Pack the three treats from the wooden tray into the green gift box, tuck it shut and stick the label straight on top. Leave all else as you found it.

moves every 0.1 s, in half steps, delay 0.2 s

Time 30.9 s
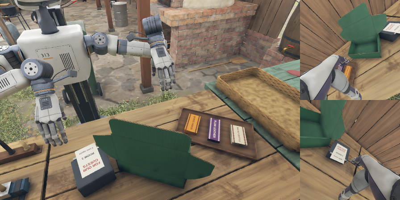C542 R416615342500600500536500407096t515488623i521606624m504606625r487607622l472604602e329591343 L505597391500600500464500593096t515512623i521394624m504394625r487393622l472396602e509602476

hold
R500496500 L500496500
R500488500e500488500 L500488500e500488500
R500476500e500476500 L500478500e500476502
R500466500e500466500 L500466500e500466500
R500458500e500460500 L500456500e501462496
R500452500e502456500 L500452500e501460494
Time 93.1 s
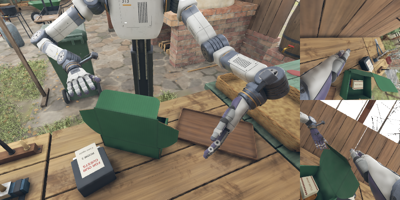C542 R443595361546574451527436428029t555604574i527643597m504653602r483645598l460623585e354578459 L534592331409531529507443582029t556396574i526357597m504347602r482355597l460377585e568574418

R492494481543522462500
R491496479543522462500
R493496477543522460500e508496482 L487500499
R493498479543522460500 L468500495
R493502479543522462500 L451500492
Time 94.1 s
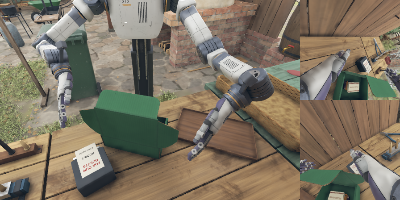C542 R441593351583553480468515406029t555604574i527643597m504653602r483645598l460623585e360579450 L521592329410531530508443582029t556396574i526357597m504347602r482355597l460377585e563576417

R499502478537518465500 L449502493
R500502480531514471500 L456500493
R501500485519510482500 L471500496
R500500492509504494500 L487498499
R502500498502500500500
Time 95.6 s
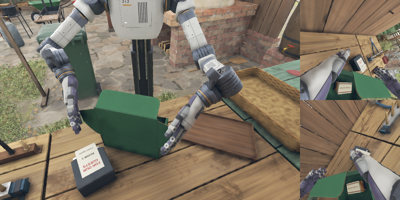C542 R448593350593531479465553423029t555604574i527643597m504653602r483645598l460623585e366584446 L504593335409531528508447584029t556396574i526357597m504347602r482355597l460377585e559585422

R521506530498506502500 L495506536498494498500l500501501
R524506527500510502500 L491506535500490500500
R531506522504514499500l500499501 L484504532504484499500
R536504515507520496500l500499502 L475504528508480498500l501502502
R542500507511522496500 L467500526512478499500
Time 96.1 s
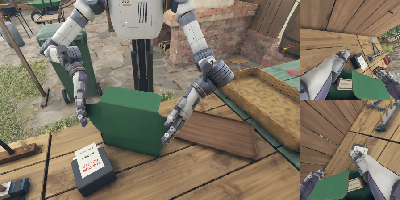C542 R453594357590534473458551425029t555604574i527643597m504653602r483645598l460624583e366587449 L503594344408533522502449586029t556396574i526357597m504347602r482355597l460376583e564594431

R545500500515524495500l501498503 L463500520514476499500l501502503
R537496492521520493500l501498503 L466498512519480494500l500502503
R528490486525514494500e539494455 L471492500525486491500
R520486479532512495500e536480447 L474486491530488489500l500502502
R513484477536510494500 L476484485534488488500
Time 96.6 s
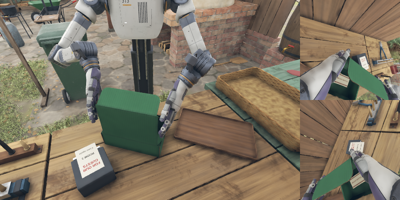C542 R462594358585536461447562442029t555604574i527643597m504653602r483645598l460624584e377593444 L496594349407536508483439577029t556396574i526357597m504347602r482355597l460377585e564598435

R509484476535512492500 L478484482534488488500
R509488474535512492500 L478488482534488488500
R513492477533512493500 L478492484533488491500
R516494480531508491500 L477494489531490491500l501503503
R518498498515506495500l501497503 L484500503516494497500
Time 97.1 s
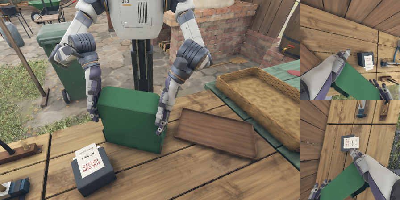C542 R464591352582544464445578470029t555604574i527643597m504653602r483645597l460624583e386587432 L491591345410544510468422553029t556396574i526357597m504347602r482355597l460377584e557589423

R516504519494502501500l501497503 L495506524494498501500r500502503
R515510533480500504500r499497504l501497504 L504510536481500506500r500503504
R516512537476500503500r499496505l500497504 L507512540477500509500r500504505
R516516535476500503500 L506516536477500509500r500505506l500501502
R513520532478500503500l500496504 L505520532477502509500
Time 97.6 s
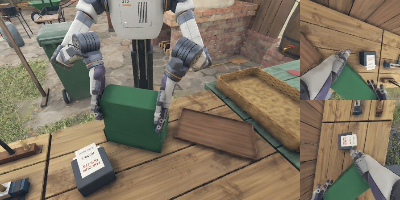C542 R467592354580545461444578473029t555604574i527643597m504653602r483648594l460623585e390587430 L490592348411545506465422551029t556396574i526357597m504347602r483352594l461378586e556589423

R513522530478498503500r499496505e482522532 L505522532477502509500l500502502
R513522532476498503500r499495505e484522532 L505524532477500509500r499505505l500501501
R513522532478496505500r499495505l500499501e486522532 L503524532479504509500m500501501
R515524530481492506500l500500499e488520529 L503526532481508506500m499501502r498505506l499500500
R512526528481490508500r499495505e487514527 L504526528482510502500l499500500
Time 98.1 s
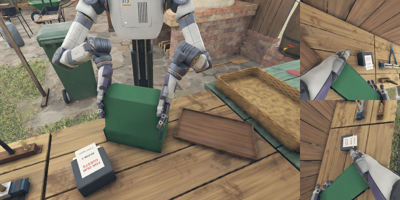C542 R469597363578540452439567457030t555604574i527643597m505654601r483646596l461620589e385593438 L492597357409541497468434568029t556396574i526357597m505346601r483354596l461379587e563600437

R512530526484490510500l500502498 L504528526482510500500m498501502r498506507l499499499
R511528524486488509500r499495505l500501498 L502530526482512500500m498502502r498505505
R509530525486486511500m498499501r499495506l499503498 L503532524483514498500m498501501l500499499
R509532523486486513500r499496505 L503532522483514496500r499505505
R509534521489486515500m498498502r499495506 L503534522482514494500m498502502
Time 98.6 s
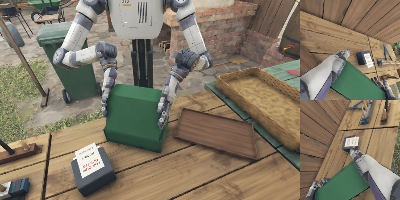C542 R471603370577542452436552442030t555604574i527643597m505654601r483645597l461621587e382597444 L494603364409542497474449582030t556396574i526357597m505346601r482355597l460378586e569606450

R508534519489486515500r499495505 L503534522482514494500m498502503
R508532519489486517500 L504534520482514494500m498503503
R506534519489486517500r499496504e488500511 L504536518482514492500
R506536517489486517500m498498502e488500511 L503538516482514492500m498501501
R505538515489488517500r500498503e492502512 L503538514482512492500m497503503
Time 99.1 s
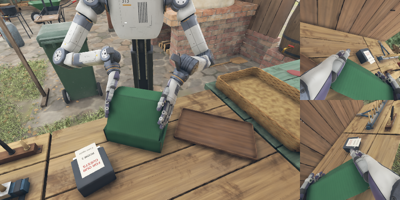C542 R472611375575549455436533430029t555604574i527643597m505654601r482643599l460622586e380598448 L496611369413549498480467592030t556396574i526357597m505346601r482357599l460377586e574608459

R503538514490488519500r500498502 L503538514484510491500i500500501
R503536514489490517500r501499501 L504536511483510489500
R502534510491492516500m497497503r501499501 L504536509486510491500m497503504r501501501
R502526508494494511500i500501499r501501499 L502528508490506494500i501500499m497503504r501500500
Rm496497504r501502498 Li501500500r501497497
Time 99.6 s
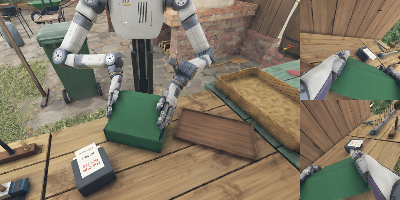C542 R472619380570556455439514422030t555604574i527643597m506654601r482642601l460622586e378599451 L498619372418557496486487598030t556396574i526356597m505346601r481359601l460377586e578608466

Rm496496504r500503497 Li501499499r500496496
Li500501500
Li500500499m496504504
R492502502i500499501m495496505r500500499 L505502497
R477494505 L521494493i500501500m496505505
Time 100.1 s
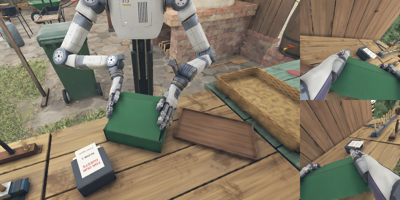C542 R472621380568558455440509421030t555604574i527644596m506654601r482645598l460622586e378599452 L498621373419558495487491599030t556396574i527357597m505345601r482355598l460377586e579608468

R463486508m495496505 L536486488i500501501e533476491
R459480509m499500500 L543480489m500501501
R456466505505498503500m503503497e455460500 L552480487495508497500m502497497
R455446500508494510500e455444483 L562484483488520492500m503497497
R467428479515488521500m503502497e473432451 L572484474481532488500
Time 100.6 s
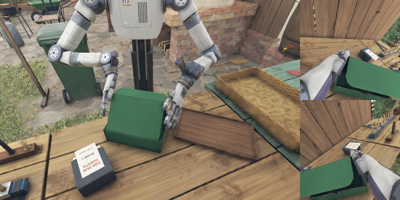C542 R464617382568558456440511421028t555604574i527643597m501650605r482645597l460622586e372596455 L506617371419558497488490599028t556396574i527357597m502350605r482355597l460377586e584604467

R488414455523482532500e502424416 L578486471476542485500m501499499e537450472
R514410440531474538500e535418388 L576488471474548483500e516468468
R534416431535470539500e564416378 L566488475474550483500
R549432432535468539500e587418383 L551490481473550481500
R558446436535466539500 L543492482473550481500
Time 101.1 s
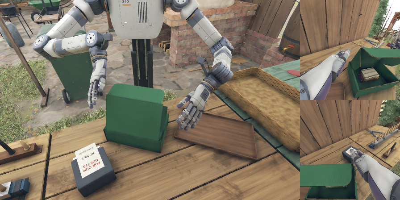C542 R460597373556580480450513414029t555604574i527643597m504653602r482645597l460622586e369578438 L525614365428569511523508597029t556396574i527357597m504347602r482355597l460377586e594592461

R561462442538464541500 L539494483471552482500
R562474448538464541500 L536496486472552484500
R560480454532468536500 L534496487473552481500
R553486460525476531500 L532498487473550481500
R533492474517486521500 L530498489471550482500
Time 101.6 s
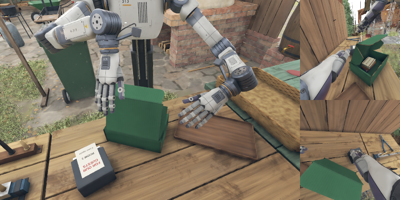C542 R474586359523594524471530409029t555604574i527643597m504653602r482645597l460622586e397557412 L537613361448583521566523572029t556396574i527357597m504347602r482355597l460377586e591588448

R512498489506494509500 L531498491472550484500
L533496491472550484500
R496500499 L532496489473550481500
L537498490473550481500
L545498488472550484500
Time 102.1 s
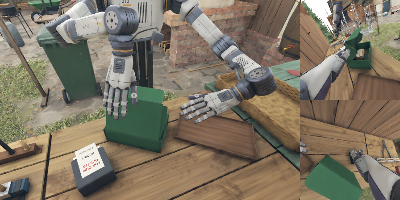C542 R480584355508593535476536410029t555604574i527643597m504653602r482645597l460622586e414549407 L547612358472594517593523528029t556396574i527357597m504347602r482355597l460377586e586580435

L543498491474544485500
L537498492479536488500
L525500494488524492500
hold
hold
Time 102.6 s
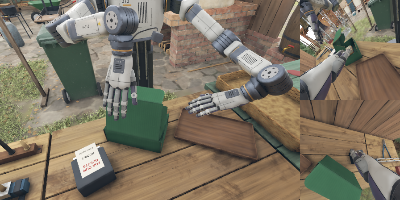C542 R480584355509594534476535410029t555604574i527643597m504653602r482645597l460622586e414549407 L558612355488599503598512485029t556396574i527357597m504347602r482355597l460377586e582572426

hold
Rt501500500
Rt513491505i499495506m500497503r500498503
Rt523465522i498483516m501486513r501474519l501490509
Rt512435540i498473522m501472519r505423517l507453518
Rt476413545i498473519m502465517r507402480l516423496
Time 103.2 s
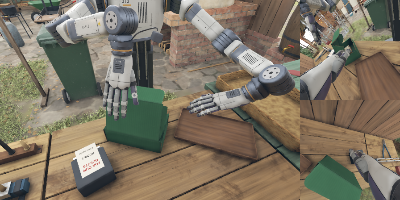C542 R480584355509593534476535410031t562599577i526641600m504651603r482643599l460622587e414549407 L559612355489599502598511483029t556396574i527357597m504347602r482355597l460377586e582571425

Rt445418529i499483510m501470511r506428451l516432466
Rt451446511i499487506m501481505r503472453l519468458
Rt468473499r501496478l507496474
Rt486489498m500496501l500499492
R500502500t494497499i500497501m500496500l500500497
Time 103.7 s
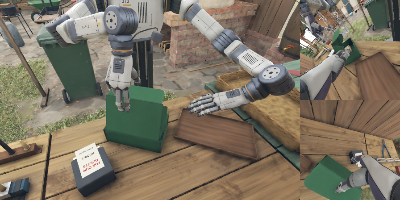C542 R480584355509593534476535410096t526495625i524609623m506609625r490541570l478539566e414549407 L559612355489599502598511483029t556396574i527357597m504347602r482355597l460377586e582571425

R500506502504500499500t496500500m500497500l501500498
R501510506506500499500t498502501i500498501m499500500
R502512508508500498500t499508502i500497501m500497500r500500499l501500498
R502514508508500498500t500504501i500495501m500495500l500500499
R502514508507500496500i500496500
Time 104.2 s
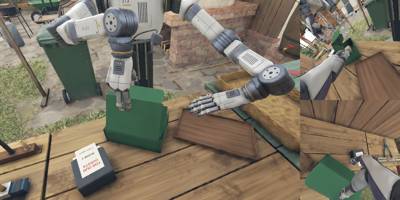C542 R480586356509592537476538411096t515491624i524604625m506605625r490540566l479539560e414550407 L559612355489599502598511483029t556396574i527357597m504347602r482355597l460377586e582571425

R502514508507500496500t500503499i500499499m500495500
R502514508508500498500i500503498m500496500
R502516508508500498500i501498498m500495500
R502516508508500498500t499501500i501504499m500499500
R502516508508500498500t500507501i500503499m500496500r500501499
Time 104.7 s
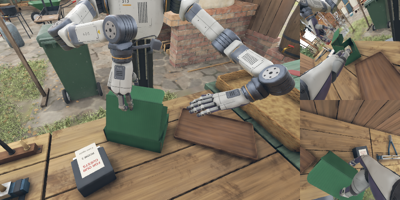C542 R480590358511589544477545414083t516498624i523595627m506597625r490540566l478539559e415552407 L559612355489599502598511483029t556396574i527357597m504347602r482355597l460377586e582571425

R502514508508500498500t500505500i500500499m500495500r500500501
R502516508506500499500t500505500i500492499r500500501
R503522514t500503500i500492499m500495500
R504528520496500501500t500503500i500503500m500497500
R506526525482500504500t500511500i500501501m500494500r500501498l501500499
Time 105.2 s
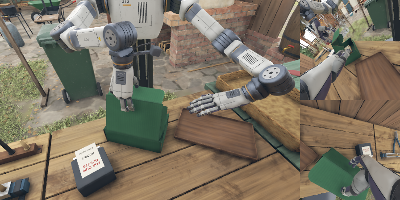C542 R481594361513586549478551417073t515504624i524592626m506591625r490540566l478539559e415555408 L559612355489599502598511483029t556396574i527357597m504347602r482355597l460377586e582571425

R509522531469500507500t500501500i500498500m500499500r500500499l501500500e471514506
R509522533463500510500t500505500i500492500m500497500r500500499l500500499
R509524531463500510500r500500498l500500498
R508524527463500510500t500505500i500496500m500496500 L502500500
R507526525463500510500t500503500r500500497l500501498
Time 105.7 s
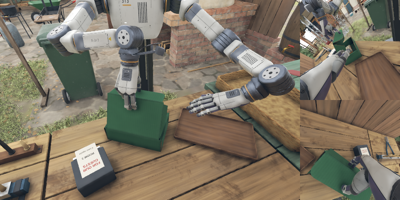C542 R482600367507596528475529408064t515509625i524589626m506588625r490540565l479539558e410559409 L558612355489599502598511483029t556396574i527357597m504347602r482355597l460377586e582571425

R507530525465500510500m500496500r500501498
R505532523466500512500i500497500
R505532522464500512500t500503500i500494500m500494500
R505538523465500510500t500504500e509512502
R504540520463500508500t500505500
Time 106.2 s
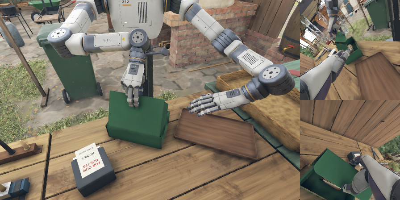C542 R483604371498600493474493404058t515512624i524586626m506585625r490542562l478540556e408562411 L559612355489599502598511483029t556396574i527357597m504347602r482355597l460377586e582571425

R502530510461500510500t500508499
R502530508463502510500i500497500m500497500
R501530506461502510500m500497500l501500499
R502528508461500508500t500507500i500496500m500496500
R500528508461500508500t500508500i500496500m500496500e529518504
